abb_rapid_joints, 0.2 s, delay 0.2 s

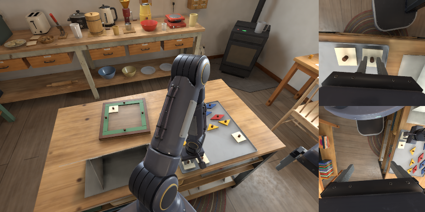R joints -45 24 -4 88 -13 82 45, 377 2 398, 0 0 -100, 0 100 0, 110. L joints 19 40 -8 130 -81 13 130, 306 300 31, 0 0 -100, -97 25 0, 27. Torso joints 588. Base. Head 62 46. Camera 11 71 803, 33 61 -72, 88 -47 0
T_ROB_R: MoveAbsJ [-45.5,23.8,-4.2,87.6,-13.3,82.4,44.8], vmax, fine, tool0;
T_ROB_R: g_MoveTo 110.0;
T_ROB_L: MoveAbsJ [19.3,39.7,-8.2,129.7,-81.0,12.8,130.3], vmax, fine, tool0;
T_ROB_L: g_MoveTo 26.9;
Set_torso [588.2];
Set_base [0.0,0.0,0.0];
Set_head [61.7,45.9];

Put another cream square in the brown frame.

T_ROB_L: MoveAbsJ [19.2,39.8,-8.3,129.7,-81.1,12.8,130.6], vmax, fine, tool0;
T_ROB_L: g_MoveTo 7.9;
Set_base [-0.1,0.1,0.0];
